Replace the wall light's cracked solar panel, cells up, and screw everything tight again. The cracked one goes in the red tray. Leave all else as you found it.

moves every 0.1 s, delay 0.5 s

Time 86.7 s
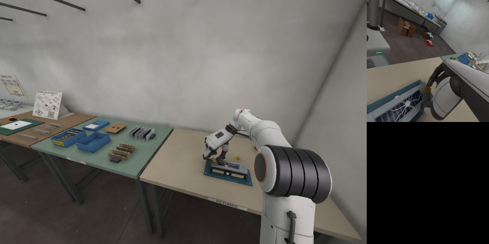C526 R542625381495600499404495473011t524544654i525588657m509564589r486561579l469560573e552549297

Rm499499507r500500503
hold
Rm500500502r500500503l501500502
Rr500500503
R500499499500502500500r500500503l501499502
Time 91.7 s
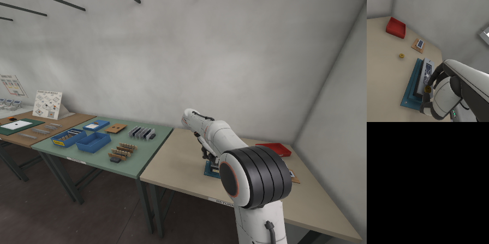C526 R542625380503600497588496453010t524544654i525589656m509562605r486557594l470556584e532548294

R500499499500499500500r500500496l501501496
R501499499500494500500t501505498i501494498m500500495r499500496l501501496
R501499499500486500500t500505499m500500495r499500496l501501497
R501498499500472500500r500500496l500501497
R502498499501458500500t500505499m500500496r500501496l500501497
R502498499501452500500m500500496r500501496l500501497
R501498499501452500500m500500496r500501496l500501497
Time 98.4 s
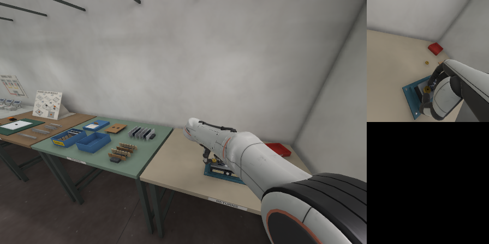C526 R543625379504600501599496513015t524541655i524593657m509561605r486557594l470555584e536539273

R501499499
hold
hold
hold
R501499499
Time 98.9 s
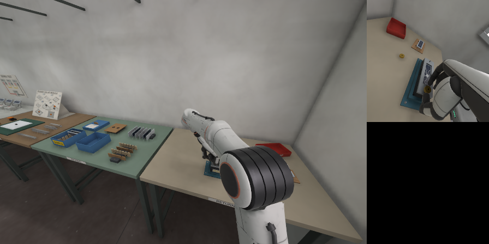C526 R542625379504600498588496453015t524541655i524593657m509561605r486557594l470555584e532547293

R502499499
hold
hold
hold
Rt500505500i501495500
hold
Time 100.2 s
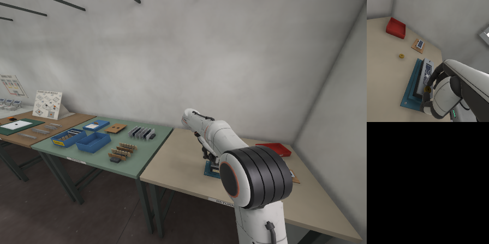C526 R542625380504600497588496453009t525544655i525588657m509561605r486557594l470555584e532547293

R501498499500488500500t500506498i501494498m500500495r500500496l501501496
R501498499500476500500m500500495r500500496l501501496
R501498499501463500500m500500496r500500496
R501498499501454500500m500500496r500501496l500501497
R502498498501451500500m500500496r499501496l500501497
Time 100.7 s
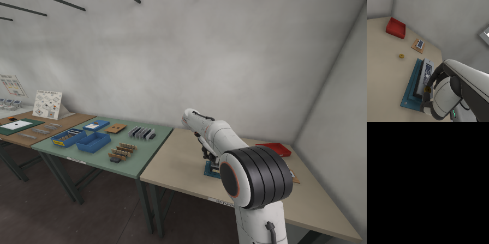C526 R543625379504600497590496458008t525544654i525586656m509561600r486557590l470556581e532547293

R501499499501452501500
R501499499501454501500m500501496r499501496l500501497
R501498499502455501500
R501498499502460501500
R501499499502464501500m500502498r500502498l500501499
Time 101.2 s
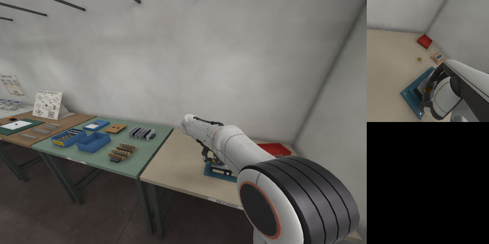C526 R543625380505600499597495524007t525544654i525585656m509562594r486558584l470557576e536539271

R501499499502469501500
R501499499502475501500
R501499499501479500500r500502499
R501499499501481500500
R501499499501481501500
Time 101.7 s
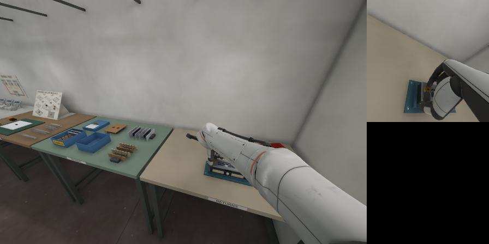C526 R543625380503600502551497586008t525545654i525585656m509563590r486559581l469559573e542536250

R501499499501481501500
R501499499501481501500
R501500499500480501500
R501500500500480501500
R501499500500481501500
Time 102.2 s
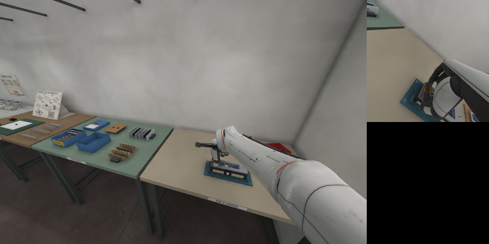C526 R543625380502600504511496599008t525545654i525586656m509564589r486561579l469559573e542537245

R501499499500480501500
R501500499500477501500
R500499500500473501500
R500499500500472502500
R500500500500468502500
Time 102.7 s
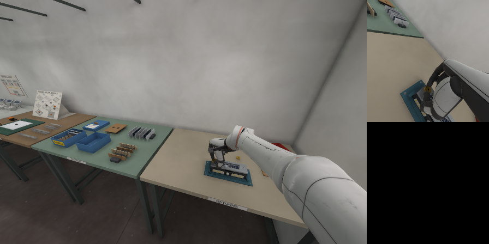C526 R543625381501600504471496596008t525545654i525586656m509564589r486561579l469559573e542536249

R500499500499463501500
R500499500499459501500
R500500500499455501500
R500500500499452501500
R500500500498452501500
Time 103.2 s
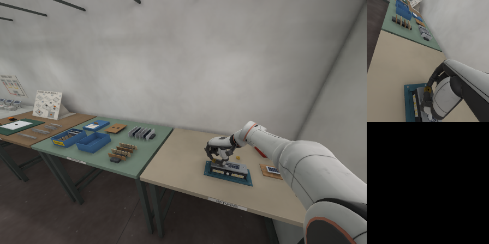C526 R542625381498600505431495572008t525545654i525586656m509564589r486561579l469559573e545537262

R500500499497457501500t500504499i501495498
R500500500497474500500t500501500i500498500
R500500500498494500500t500499500i500501500
R501499499499517500500t500499500
R501500499499536500500t500498500i500502500
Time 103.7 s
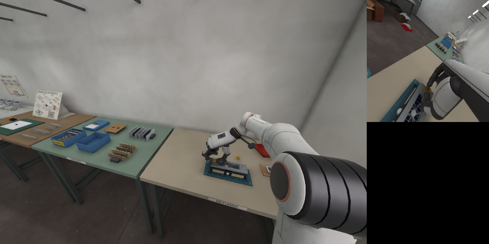C526 R542625381496600503400496496008t525545654i525585656m509564589r486561579l469559573e552545288

R501499499500546501500t500498500i500503500
R501499499501549501500t499496500i499504500
R501498498501546500500t500496500
R501497498502543500500t500499500i500503500m500498505r500499502l500499502
R501497498502540499500i500502500m500499508r500497509l500499505
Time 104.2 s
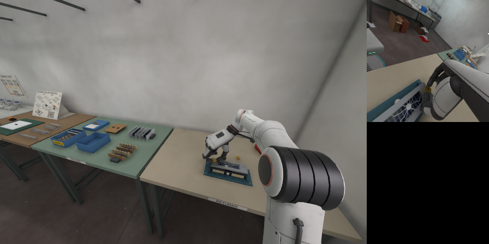C526 R542625381496600500400496499011t525543654i525587656m509564589r486561579l469559573e552545289

R500498498502534499500i500501500m500499508r500498506l501498505
R500498499502529499500m500500509r500496506l502496505
R500498498501526499500m500499508r500497505l501497505
R500498498501525499500m500499507l501498504
R500499499501523499500m500500503r500500503
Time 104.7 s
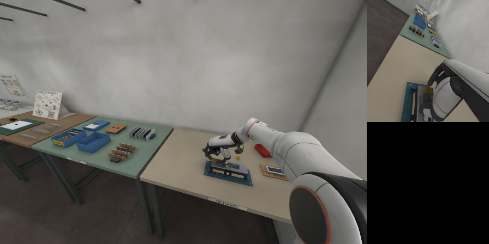C526 R543625381497600502433497574016t525540654i525592656m509563593r486560582l468558575e545537263

R500499499501520499500m500500502r500501502l501500502
R500499499501519499500r500501502
R500498499501519499500r500501502l500501502
R500498500500519499500
R500499500500520499500
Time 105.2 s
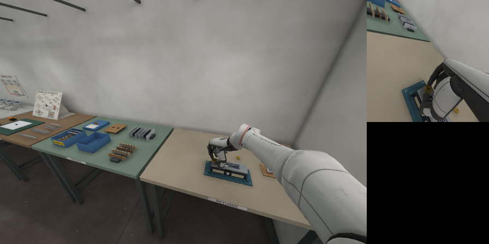C526 R543625380499600503480497598015t525541654i524592656m509562605r486556591l470555582e542536249

R500500499500520499500
R500499499500520499500
R500499500500520499500
R500499500500521499500
R500499499500527499500
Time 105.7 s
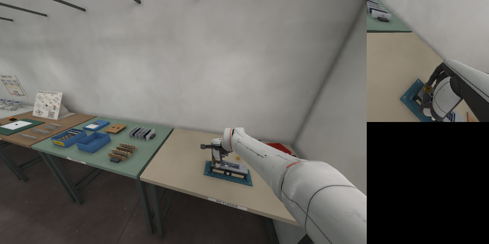C526 R543625380501600504513496599015t525541654i524592656m509562606r486557593l470555584e542537245

R500499499499534499500
R500499500499539499500
R500500500499543499500
R499500500499546499500
R499500500499548499500
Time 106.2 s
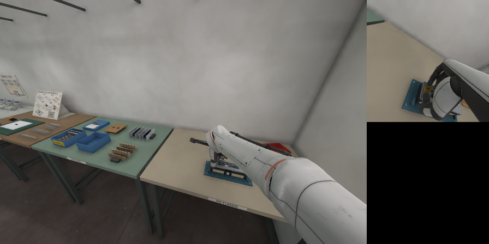C526 R543625380502600504553496585015t525541654i524592656m509562606r486557593l470555584e542536248

R499500499498549500500
R499501499498548500500
R499501500498548500500
R499502500498535500500
R500502500498515500500
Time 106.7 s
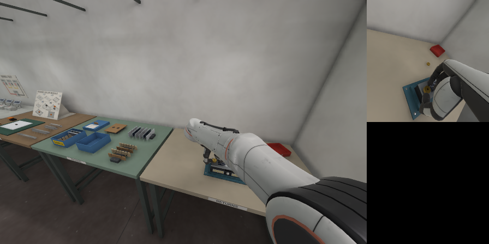C526 R543624380504600502598495519015t525541654i524592656m509562606r486557593l470555584e536539271

hold
hold
R501499499500500501500t500501500i500499500
Rt500505500i501495500
hold
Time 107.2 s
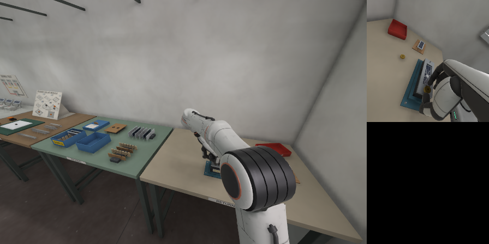C526 R542625380504600498588495453015t525541654i524592656m509562606r486557593l470555584e532547293

Ri500495500
Rt500498500i500495500
Rt500499500i500499499m499500499
Rt500501499i501497498m500500497r500500498l500500498
Rt500505498i501496497m500499495r500500496l501501496
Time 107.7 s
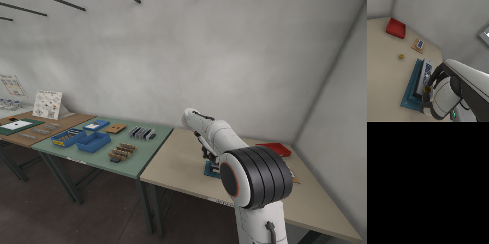C526 R542625380503600498588496453009t525544654i525589657m509562606r486557593l470555584e532547293

Rm500500495
R500499499500494500500t500505499i500494498m500500495r500500496l501501496
R501499499500486500500m500500495r500500496l501501497
R501499498500473500500m500500496r500500496l500501497
R502499498500460500500m500500496r499501496l500501497
R501499499501454500500i501495498m500500496r499501496l500501497
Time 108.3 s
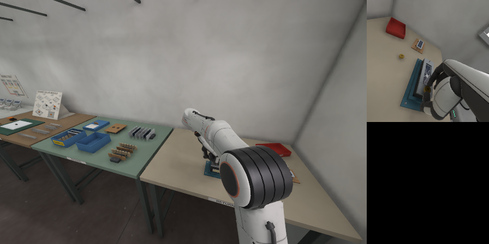C526 R542625380503600498588496453007t525545653i525586656m509561601r486557590l470556581e532547293

R501499499501452500500m500500496r500501496l500501497
R501499499501452500500m500501496r500501497l500501497
R501499499502453501500
R501499499502456501500m500502498r499502498l500501498
R501499498502461501500
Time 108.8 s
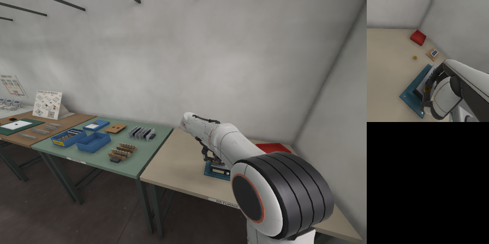C526 R543625380504600499600496508007t525545654i525586656m509562594r486558584l470558576e535540276

R500500499502465501500
R501500499502470501500r500502499
R501500499501476501500
R501500499501480500500
R501500499501481500500
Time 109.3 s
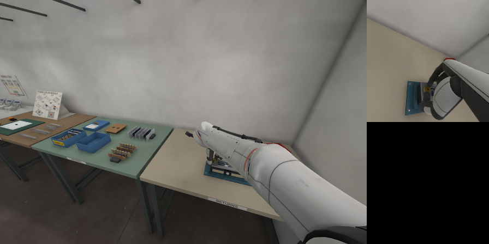C526 R543625380504600502559497580008t525545654i525586656m509564589r486559580l469560572e542536251

R501500499501480501500
R501500499501480501500
R501500499500481501500
R501500499500481501500
R501500500500481501500
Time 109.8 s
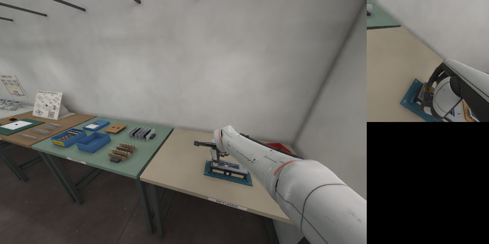C526 R543625380503600503517496598008t525546654i525586656m509564589r486561579l469560572e542537245

R501500499500481501500
R500500499500479501500
R500500500500475501500
R501500500500473501500
R501500500500471502500
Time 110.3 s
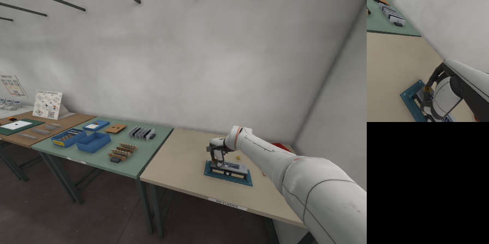C526 R543625381501600504480496598008t525546654i525586656m509564589r486561579l469560572e541536248

R500500499500467502500
R500500499499462501500t501505498i501494498
R500500500499457501500
R500501500499453501500
R500501499498452501500i501494498
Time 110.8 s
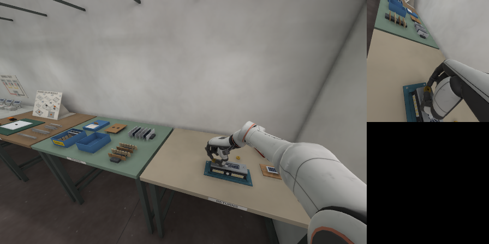C526 R543625381499600504438496578008t525546654i525586656m509564589r486561579l469560572e544537259

R500501499498453500500
R500501500498461501500t500503499i501496499
R500501500498479501500t500501500i500499500
R501501499498501500500t500499500i500501500
R501501499498524500500t500498500i500502500
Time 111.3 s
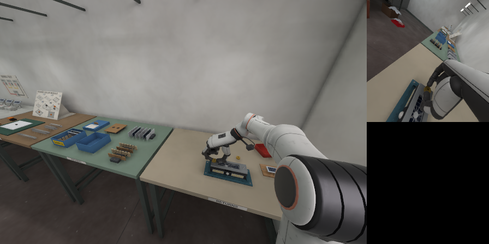C526 R542624381496600503400496509007t525546654i525586656m509564589r486561579l469560572e551543284

R502500499499540500500t500498500i500502500
R502499499500547500500t500497500i500503500
R501498498501548500500t500497500i499503500
R501498498502546500500
R501498498502542500500t499499500i499502500m500499506r500499502l500499502
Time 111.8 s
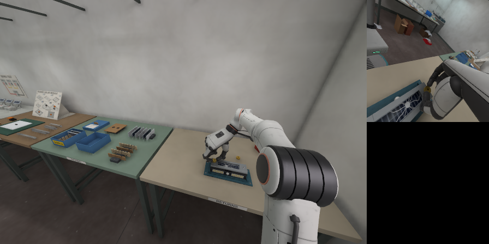C526 R542625381496600500401496488010t525544654i525587656m509564589r486561579l469560572e552547292

R501498498502538500500m500499508r500497509l501497508
R501498498502533499500i500501500m500500508r500498506l501498505
R500498499502528499500t500500501m500500508r500496506l501498508
R500499499501525499500m500499507r500497505l501499506
R500499499501524499500m500499506
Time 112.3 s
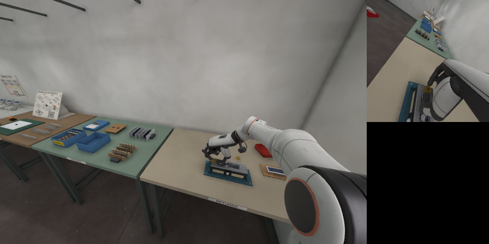C526 R542625381497600502426496567015t525541654i524591657m509563591r486561580l469559572e546538266

R500498499501522499500r500500503
R500498499501520499500r500501502l500500501
R500499499501520499500m500500501r500501502
R500499499500520499500
R500498499500519499500r500501501
